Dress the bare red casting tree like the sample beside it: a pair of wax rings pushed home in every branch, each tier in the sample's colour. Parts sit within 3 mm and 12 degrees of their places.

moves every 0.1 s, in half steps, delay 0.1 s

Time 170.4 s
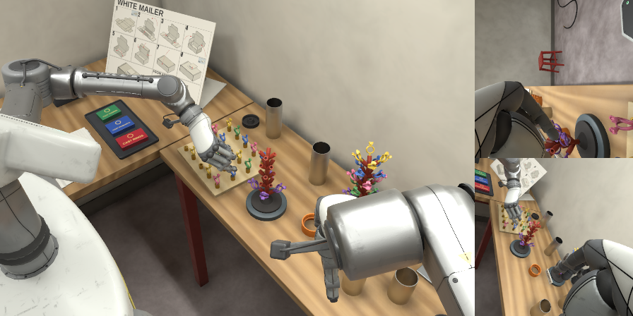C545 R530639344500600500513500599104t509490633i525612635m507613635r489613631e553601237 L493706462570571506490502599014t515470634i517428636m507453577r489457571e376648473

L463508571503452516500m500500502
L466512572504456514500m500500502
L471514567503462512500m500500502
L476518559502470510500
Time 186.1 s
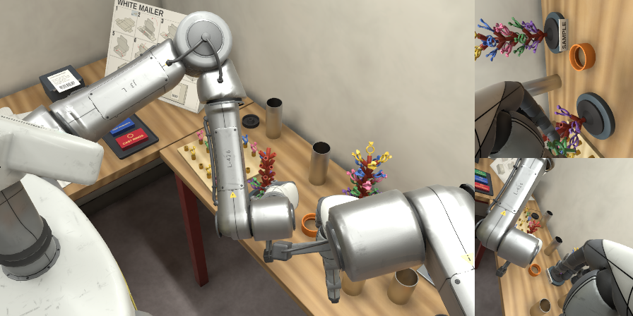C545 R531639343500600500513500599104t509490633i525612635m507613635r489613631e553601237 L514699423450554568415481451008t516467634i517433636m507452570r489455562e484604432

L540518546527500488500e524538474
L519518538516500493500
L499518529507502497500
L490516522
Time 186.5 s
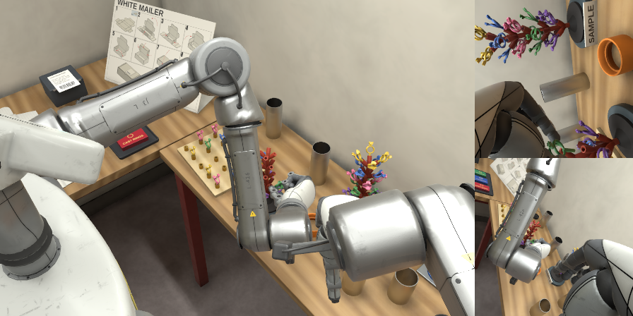C545 R531639344500600500513500599104t509490633i525612635m507613635r489613631e553601237 L524702433453542578414500448008t516467634i517433636m507452570r489455562e490611425

L489510514
L493504505500500500500
hold
hold
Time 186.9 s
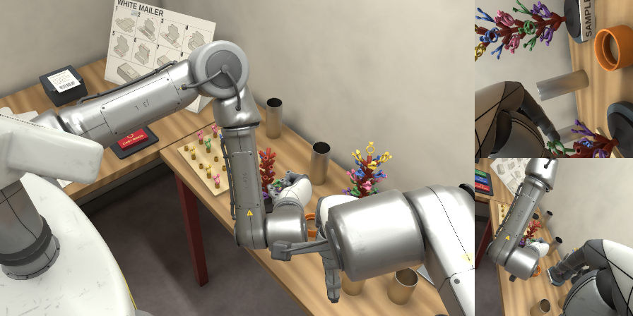C545 R531639343500600500513500599104t509490633i525612635m507613635r489613631e553601237 L522704436454542578414501449008t516467634i517433636m507452570r489455562e489612427

hold
L496498500
L496500500499502498500
L495502502499506498500
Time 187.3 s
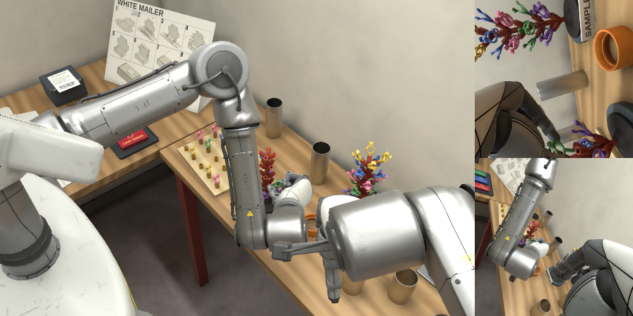C545 R531639343500600500513500599104t509490633i525612635m507613635r489613631e553601237 L522704436454542578414501449008t516467634i517433636m507452570r489455562e489613427

L492506508497506499500
L493508510
L494506507
hold
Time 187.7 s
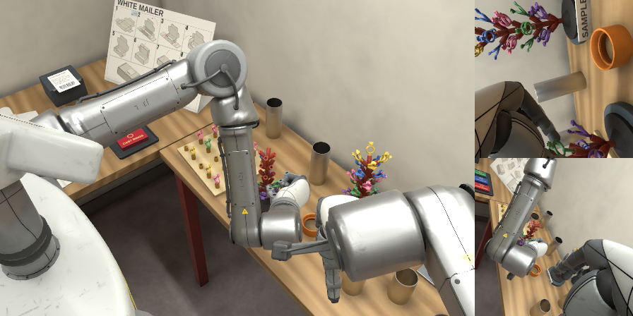C545 R531639343500600500513500599104t509490633i525612635m507613635r489613631e553601237 L522706437457543579413501452008t516467634i517433636m507452570r489455562e489613428

hold
hold
hold
hold
L495500502
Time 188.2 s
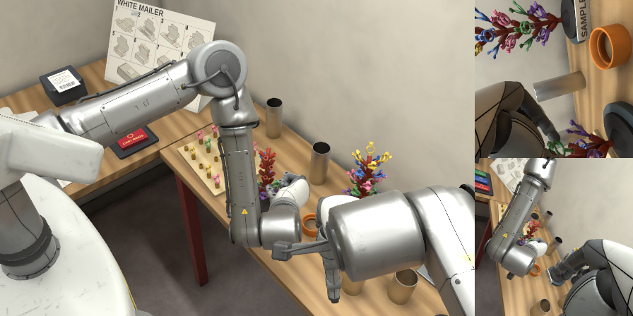C545 R531639343500600500513500599104t509490633i525612635m507613635r489613631e553601237 L522706437457543579413501452008t516467634i517433636m507452570r489455562e489613429

hold
L496498502
hold
hold
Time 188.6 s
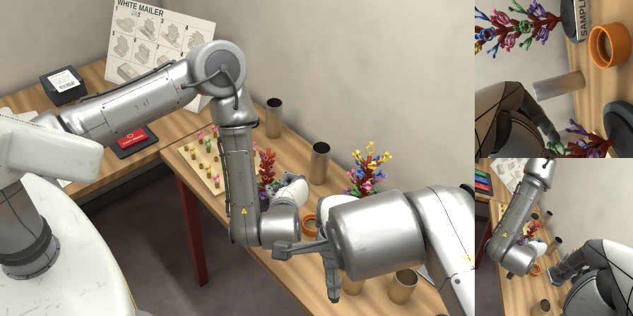C545 R531639343500600500513500599104t509490633i525612635m507613635r489613631e553601237 L521706438457543579413501451008t516467634i517433636m507452570r489455562e488613429

L496504502503500501500
L495510504505500502500
L494510507506500504500
L495508504506500504500
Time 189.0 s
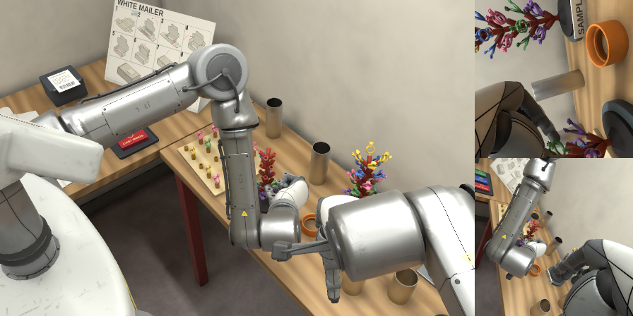C545 R531639343500600500513500599104t509490633i525612635m507613635r489613631e553601237 L521708438456540580413501451008t516467634i517433636m507452570r489455562e489614428

L496504502
hold
hold
Lt501495499i501506498r500499500
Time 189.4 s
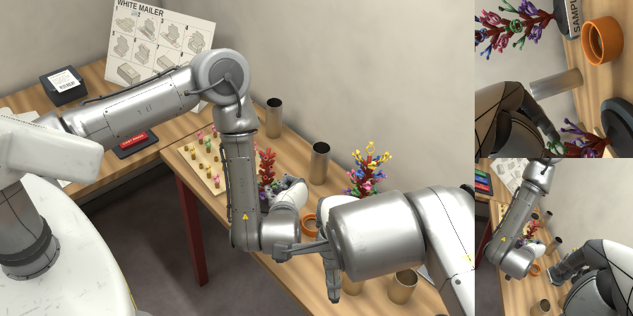C545 R531639343500600500513500599104t509490633i525612635m507613635r489613631e553601237 L521708439455538581413501451008t516467634i517433636m507452570r489455562e490616427

Lt500498500i500502500r500499500
Lt500501500i500499500r500501500
Lr500501500
Lt500501500i500499500
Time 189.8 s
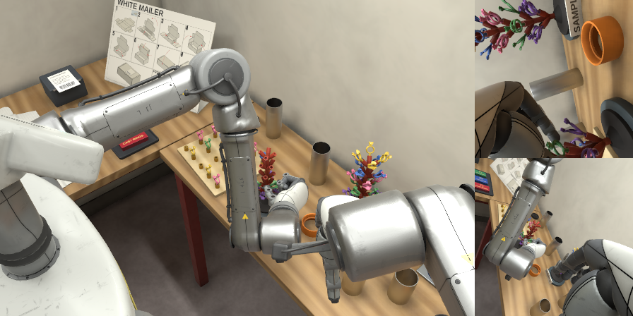C545 R531639343500600500513500599104t509490633i525612635m507613635r489613631e553601237 L521708439455538581413501452010t515468635i517432636m507452570r489455562e490616427

Li500499500
Lt500503500i500497500
Li500497500
Lm500500502r500500502
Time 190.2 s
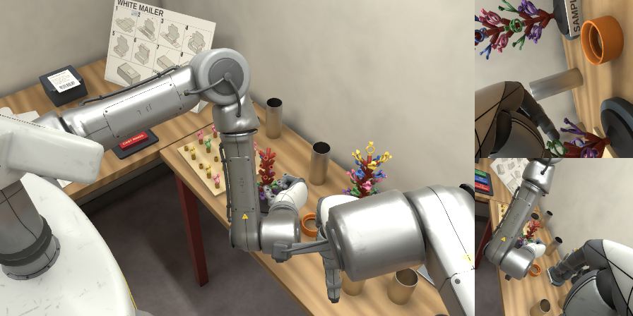C545 R531639343500600500513500599104t509490633i525612635m507613635r489613631e553601237 L521708439455538581413501451013t515470635i517429636m507452570r489455562e490616428

Lr500501506
L497496499m500502505r500501506
L502486490m500502505r500501506
L508474479m500500503
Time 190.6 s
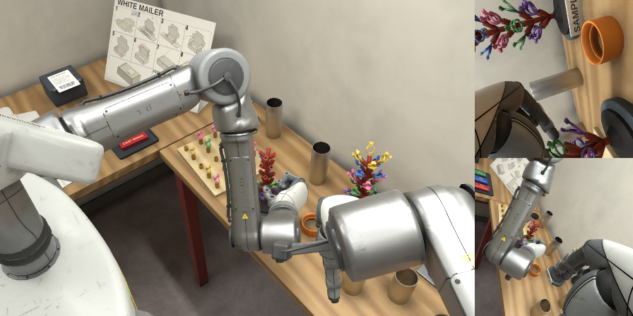C545 R531639343500600500513500599104t509490633i525612635m507613635r489613631e553601237 L521708438455538581413501451015t515471634i517428636m507453574r489456568e490616428

L517464473m500500502r500500503e507476477
L526456475498498496500m500500502
L538454497494490492500m500500502
L547456527487480486500m500500502
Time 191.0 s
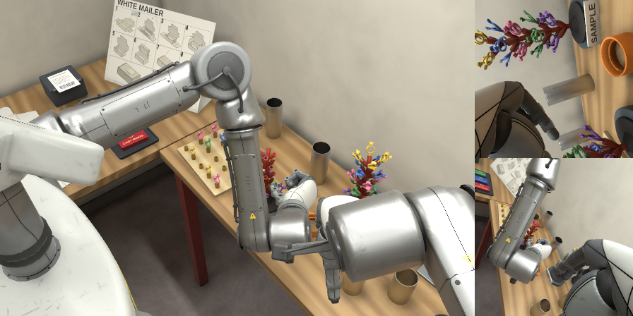C545 R531639343500600500513500599104t509490633i525612635m507613635r489613631e553602237 L526700433455540580413502450015t515471634i517428636m507454577r489456571e491611424

L544464560481470478500m500500502
L531472580480462469500
L510480587480456465500m499499502e465496555
L493486588482454464500
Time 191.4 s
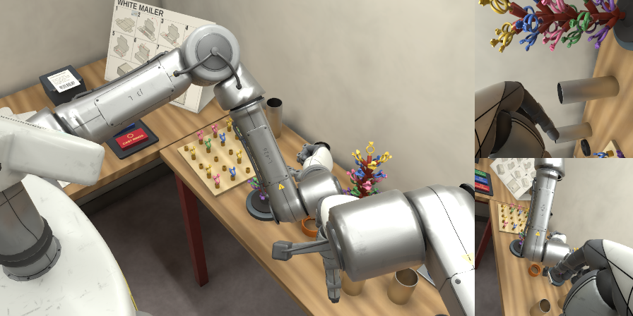C545 R531639344500600500513500599104t509490633i525612635m507613635r489613631e553601238 L534694446446558561429508430015t515471634i517428636m507454579r489456571e486608432

L474494586485452465500
L459500586487452464500
L445506583490452467500e444504562
L434510579493452468500e442504558
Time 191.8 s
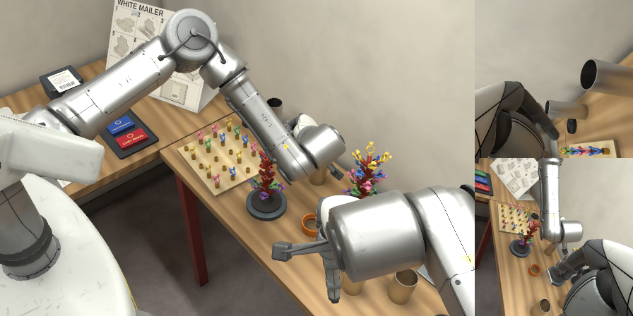C545 R531639343500600500513500599104t509490633i525612635m507613635r489613631e553601237 L528695463447578533462513408015t515471634i517428636m506453580r489456571e475608445

L425514574494454472500e436508559
L418518571495454474500e431508556
L411522567497454473500e427508554
L406524565498454475500e424510551
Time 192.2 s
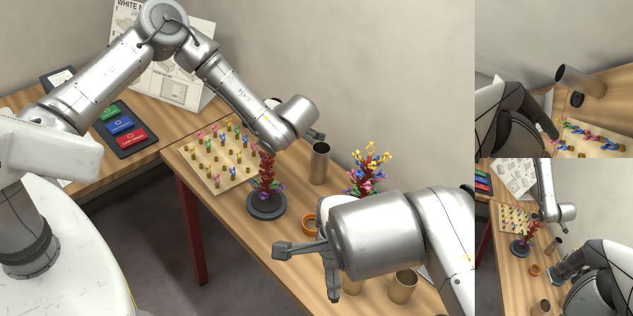C545 R531639344500600500513500599104t509490633i525612635m507613635r489613631e553601237 L513699478457590512499513401015t515471634i517428636m506453580r489456571e461608458

L400526561497456477500e418508547
L399530558497458479500
L401530552498462481500
L406532545497466484500
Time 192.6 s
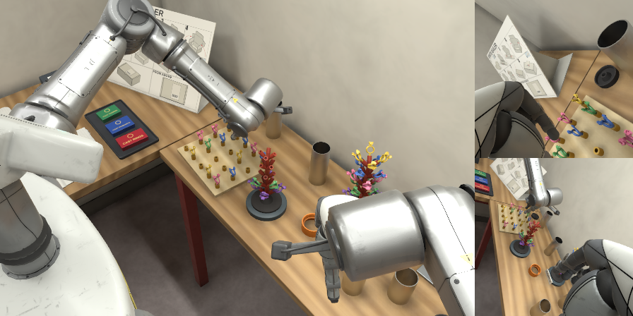C545 R531639344500600500513500599104t509490633i525612635m507613635r489613631e553601237 L492706491472596499533508406015t515471634i517428636m506453580r489456571e442610469

L419530535499472487500
L437530525500478491500
L460528513500488496500e479512507
L483522505499496498500e501512502
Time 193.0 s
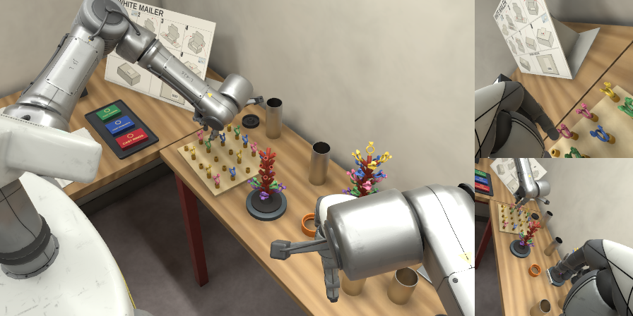C545 R530639344500600500513500599104t509490633i525612635m507613635r489613631e553601237 L477713498481598493551504414015t515471634i517428636m506453580r489456571e427613475

L494512501500498500500e504508500
hold
hold
hold
hold
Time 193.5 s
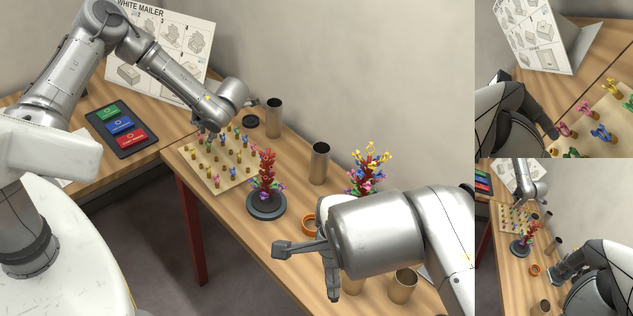C545 R530639344500600500513500599104t509490633i525612635m507613635r489613631e553601237 L476715498482598493552503415015t515471634i517428636m506453580r489456571e426614475

hold
L501498497
hold
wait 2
L497512499500494500500
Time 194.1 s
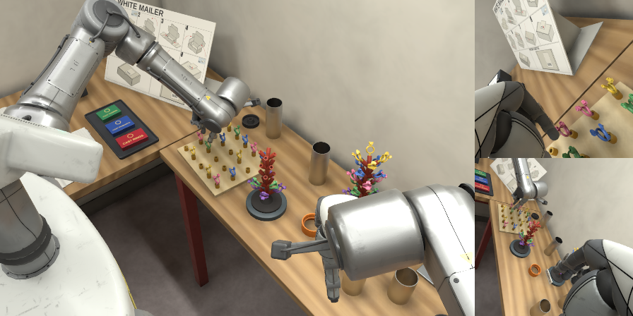C545 R531639344500600500513500599104t509490633i525612635m507613635r489613631e553601237 L476715498482598493552504415015t515471634i517428636m506453580r489456571e426614475

L497526499500488500500
L499536498
L497536499502496499500
L497526499
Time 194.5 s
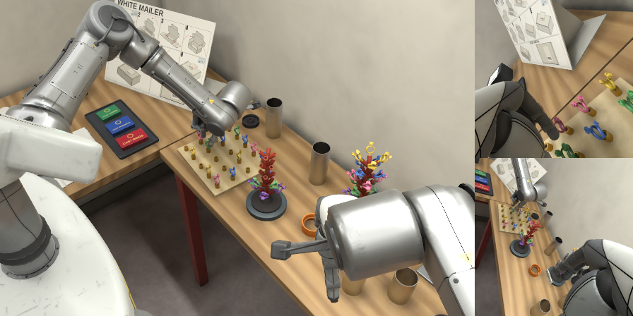C545 R531639344500600500513500599104t509490633i525612635m507613635r489613631e553601237 L476720498482598492557503418015t515471634i517428636m506453580r489456571e428618475

L497516499
hold
hold
hold
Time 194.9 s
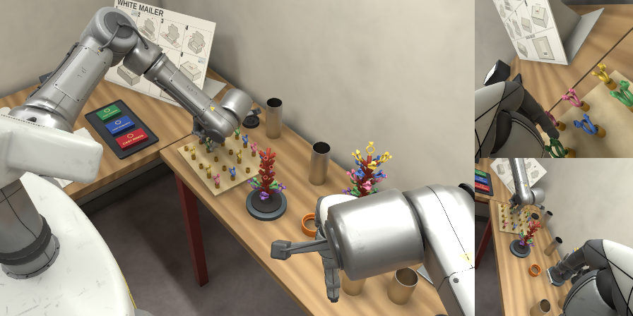C545 R530639344500600500513500599104t509490633i525612635m507613635r489613631e553601237 L476724498482598492557504418015t515471634i517428636m506453580r489456571e430621475

Lt501496500i500505500
Lt501494500i500506500
Li500507500
Lt500499500i500503499
Lt500495499i500507498m500500499r500500499
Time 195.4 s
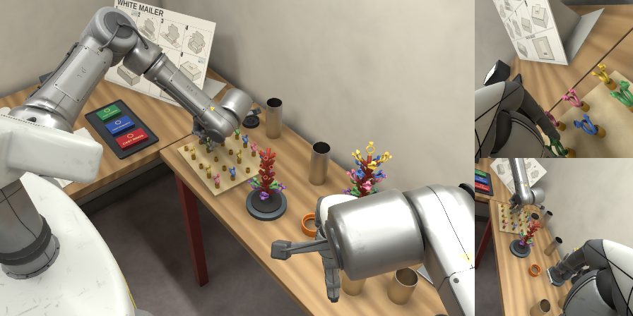C545 R531639344500600500513500599104t509490633i525612635m507613635r489613631e553601237 L476724498482598492557504418009t516468635i517432636m506453581r489456571e429621475

Lt501492497i501509497m500500496r500500497
L497490499t501491498i501507498
L497474499t501491498i501508498m500500497r500500497
L502458499496506495500t501492498m500500497r500500497
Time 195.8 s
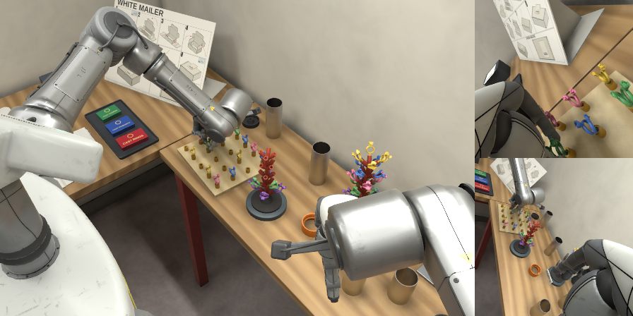C545 R531639344500600500513500599104t509490633i525612635m507613635r489613631e553601237 L476724498482598492557504418008t516467634i517434636m506453577r489456569e429620475

L504448498489518490500t500492498m500500497r500500497e466458502
L510446498482530484500
L520452496476540480500t500492498m500500497r500499497
L530462493474546481500
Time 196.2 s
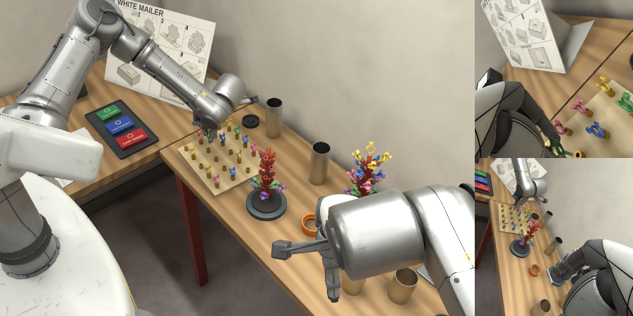C545 R531639344500600500513500599104t509490633i525612635m507613635r489613631e553601237 L478714498488598487547494412008t516467634i517434636m507452574r489456565e421612475

L540470491476550480500t500492498m500500497r500499498
L549478487479552481500t500492498m500500497r500499498
L553484481480552480500t500492498
L559488474485552480500t500492498e498502501
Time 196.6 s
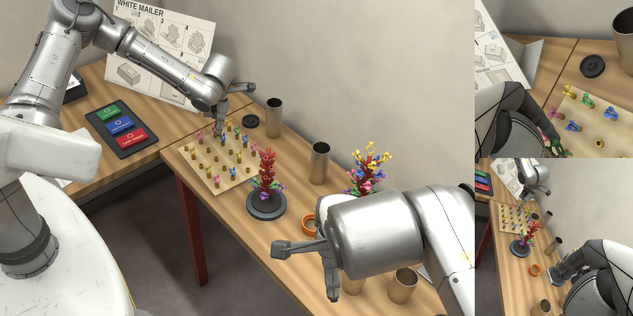C545 R530639344500600500513500599104t509490633i525612635m507613635r489613631e553601237 L487707495494596473510473404008t516467634i517434636m507452571r489455562e413609476

L561490469489554479500t500492498e504504500
L562490462491554475500t500492498e503508501
L559492455493554470500t500492498
L554490448496552467500t500492498
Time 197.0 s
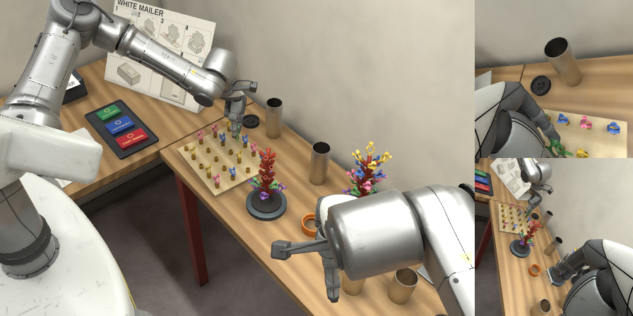C545 R531639344500600500513500599104t509490633i525612635m507613635r489613631e553601237 L500705489495594466468466412008t516467634i517434636m507452570r489454562e412610476

L543490440498548461500t500492498
L532488434499542459500t500492498
L518486431499538457500t500492498
L503486431497532458500t500492498
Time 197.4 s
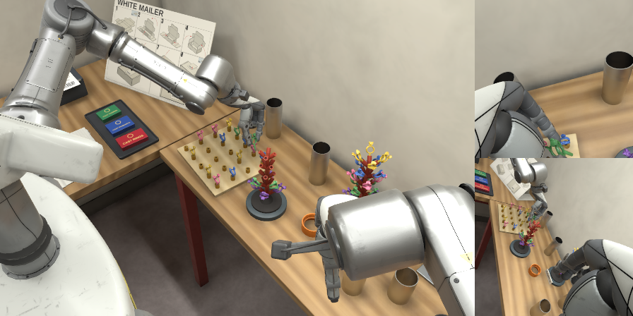C545 R530639344500600500513500599104t509490633i525612635m507613635r489613631e553601237 L510703476507593465431479431008t516467634i517434636m507452570r489454562e406614477

L492488432497524462500t499492498
L488494438495518469500t499492498
L488504448495512478500t499492498
L493514459496506486500t499492498
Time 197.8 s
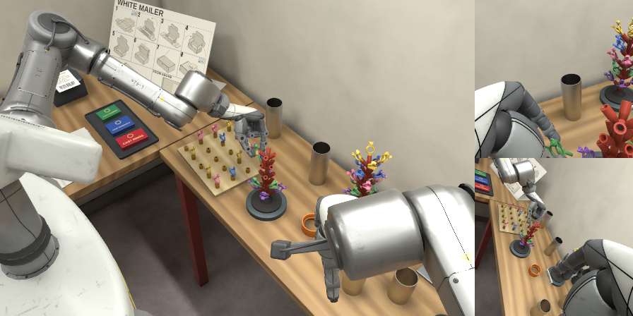C545 R530639344500600500513500599104t509490633i525612635m507613635r489613631e553601237 L511700463524589462416499446008t516467634i517434636m507452570r489454562e394623477

L501522471497502493500t499492498
L504518483t499492498
Lt499492498
Lt499492498
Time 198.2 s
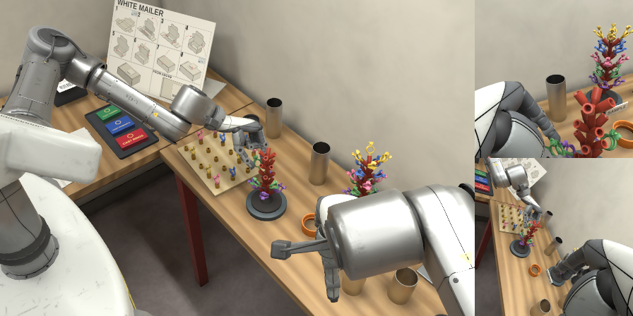C545 R530639344500600500513500599104t509490633i525612635m507613635r489613631e553601237 L511703456528587459414504448008t516467634i517434636m507452570r489454562e392632477

L499500498t499492498
Lt499492498
L499500498502502499500t499492498
L502500495504504500500t499492498
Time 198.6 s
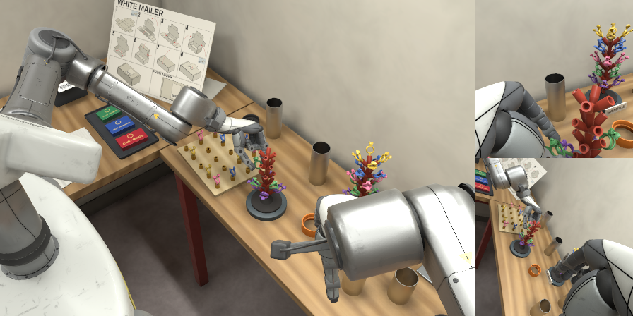C545 R530639344500600500513500599104t509490633i525612635m507613635r489613631e553601237 L511704456529587459414504448008t516467634i517434636m507452570r489454562e392632477

L503504492505504502500t499492498
L502508490503502501500t499492498
L502506490t499492498
L500502496t499492498
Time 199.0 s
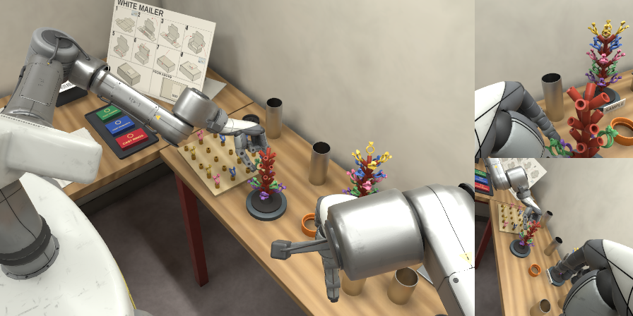C545 R531639344500600500513500599104t509490633i525612635m507613635r489613631e553601237 L512705455527588461413505451008t516467634i517434636m507452570r489454562e393633478

Lt499492498
Lt499492498
Lt499492498
L498502496499500498500t499492498
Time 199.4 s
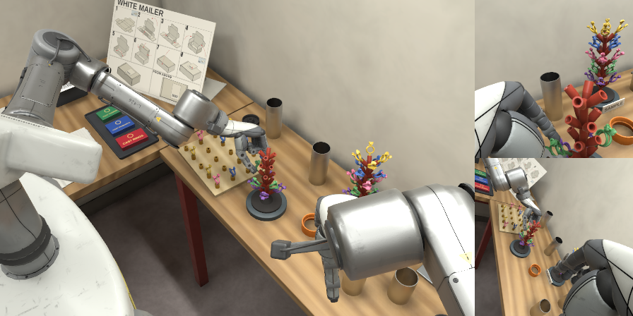C545 R530639344500600500513500599104t509490633i525612635m507613635r489613631e553601237 L512705455527588461413505451008t516467634i517434636m507452570r489454562e394634478

L500506496497500497500t499492498
L501508493495500498500t498492498
L502508495495500498500t498492498
L500506496495500498500t498492498
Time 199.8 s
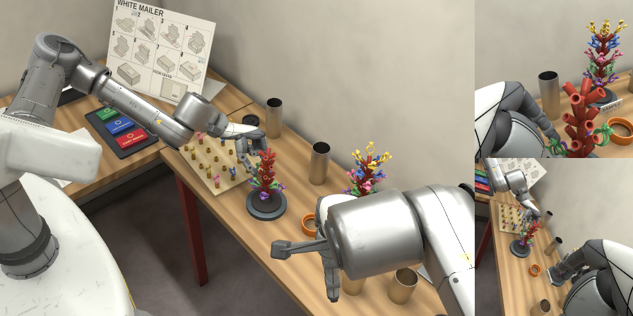C545 R530639344500600500513500599104t509490633i525612635m507613635r489613631e553601237 L513707454528586458413505451008t516467634i517434636m507452570r489454562e394636478

Lt498492498
Lt498492498
Lt498492498
Lt498492498
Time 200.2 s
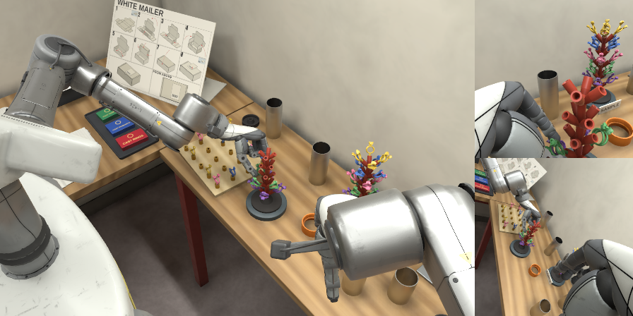C545 R530639344500600500513500599104t509490633i525612635m507613635r489613631e553601237 L513707453529585457413504450008t516467634i517434636m507452570r489454562e393637478

Lt499496499i501504499
Lt500501500i500501500
Li500499500
hold
Lt500501500i500499500
Li500499500
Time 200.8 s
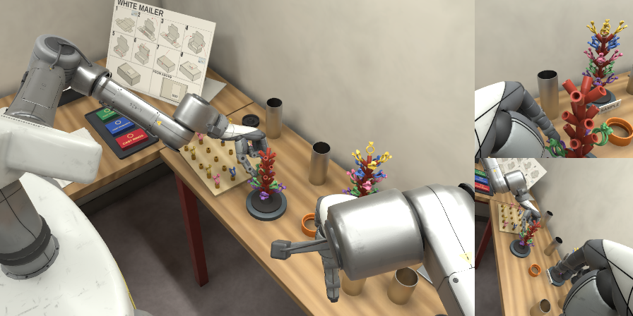C545 R530639344500600500513500599104t509490633i525612635m507613635r489613631e553601237 L513707453529585457413504450010t515469635i517433636m507452570r489454562e393637478

Lt499505500i499495500
Lt499504500
Lt500502500m500500502r500501503
Lt500499500r500501506
